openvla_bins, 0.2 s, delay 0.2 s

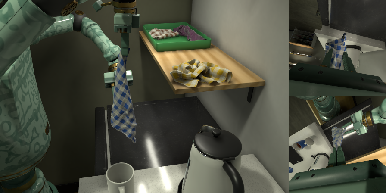R -62 -145 776, -2 87 50, 5 -49 87, 2. L -88 18 935, 18 90 -41, 98 -12 17, 32. Base. Camera 679, -1 -87 -48

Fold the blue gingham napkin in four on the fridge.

128 128 128 128 128 128 10 127 128 128 128 128 128 0 128 128 128
